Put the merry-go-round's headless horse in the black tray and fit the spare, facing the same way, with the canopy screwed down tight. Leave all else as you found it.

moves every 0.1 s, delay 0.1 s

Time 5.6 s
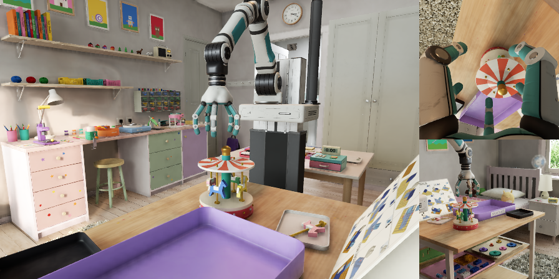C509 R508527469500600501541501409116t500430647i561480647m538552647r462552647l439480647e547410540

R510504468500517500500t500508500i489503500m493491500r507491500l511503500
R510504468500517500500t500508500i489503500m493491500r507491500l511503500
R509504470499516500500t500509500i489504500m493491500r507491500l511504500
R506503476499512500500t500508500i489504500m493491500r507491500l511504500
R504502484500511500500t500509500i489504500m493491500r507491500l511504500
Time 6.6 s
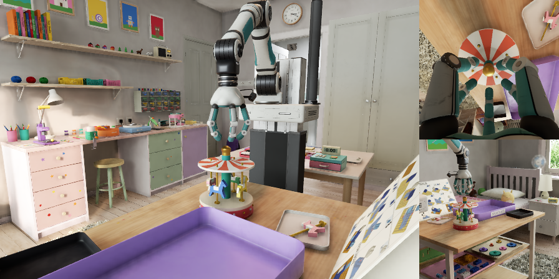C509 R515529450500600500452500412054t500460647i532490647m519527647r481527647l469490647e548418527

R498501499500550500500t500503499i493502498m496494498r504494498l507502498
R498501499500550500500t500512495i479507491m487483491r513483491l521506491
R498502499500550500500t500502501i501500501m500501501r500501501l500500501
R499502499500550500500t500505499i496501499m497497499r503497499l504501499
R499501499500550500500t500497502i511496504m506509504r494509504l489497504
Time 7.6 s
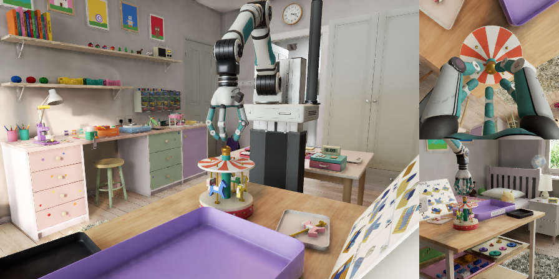C509 R515529450500600500429500571045t500469646i529491646m518525646r482525646l471491646e548418527

R498502499500550500500
R499501499500550500500
R499501499500547500500
R498501499500529500500
R498501499500511500500
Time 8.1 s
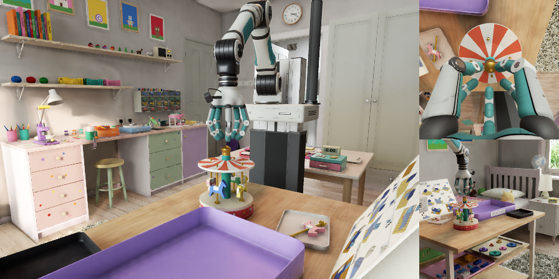C509 R515529450500600500509500600045t500469647i529491646m518525646r482525646l471491646e548418527

hold
hold
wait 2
R498502498
R497503498
hold
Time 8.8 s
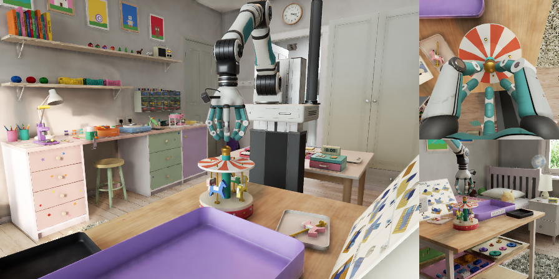C509 R515529450500600500513500599045t500469647i529491646m518525646r482525646l471491646e548418527

hold
hold
R496508499
R494514498
R495518498
R496517498
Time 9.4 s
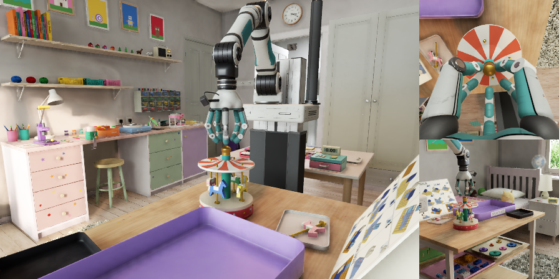C509 R514532450500600500513500599045t500469647i529491646m518525646r482525646l471491646e547420526

R497515499
R498512499
R499508499
hold
hold
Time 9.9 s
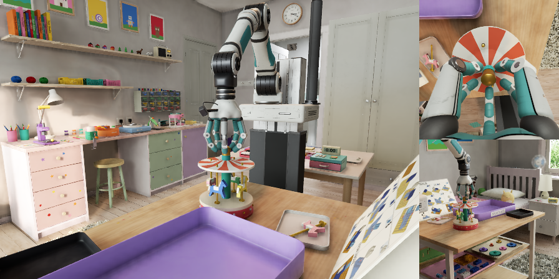C509 R513538449500600500513500599045t500469647i529491646m518525646r482525646l471491646e546422524

hold
Rt500503500i497501500m499498500r501498500l503501500
Rt500505500i496501500m498497500r502497500l504501500
Rt500505500i496501500m498496500r502496500l504501500
Rt500505500i496501500m498496500r502496500l504501500
Rt500505500i496501500m497496500r503497500l504501500
Rt500505500i496501500m497497500r503497500l504501500
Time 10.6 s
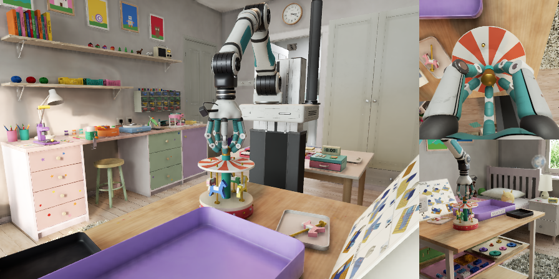C509 R513539450500600500513500599036t500475647i525492646m516521646r484521646l475492646e546422524

Rt500505500i496501500m497497500r503497500l504501500
Rt500505500i496502500m497496500r502496500l504501500
Rt500499500i496502500r503496500l505502500
Rt500499499i495502500m500499500r499500500l500500499
Rt500503499i499500500m499499499r501498499l502501499
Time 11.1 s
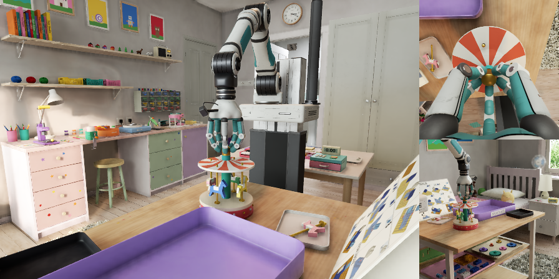C509 R513538449500600500513500599026t500479647i520494647m512517647r487518647l479493647e546422524

Rt500516492i483506489m489484489r511484489l519506489
Rt500525486i471510478m481474479r520473479l532510479
Rt500525484i469510476m481473476r520472476l533511476
R498503499t500524485i470509478m481474477l532510477
R498507499r519473477
R498508499500494500500t500525484i469510476m480472476r520471475l533511475
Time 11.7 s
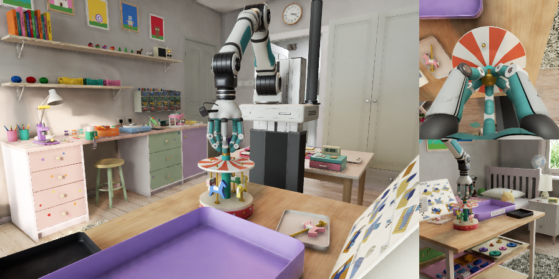C509 R513539449500600500513500599022t500481646i517495646m511515646r488517646l481494646e545423524

R498508499500483500500t500528481i465511472m478470472r522469471l536512471
R498508499501475500500t500531478i463512467m476467467r524466466l539513466
R498508499501472500500t500532477i461512465m476466465r525465464l541513464
R498508500500472500500t500532476
R498508500500472500500
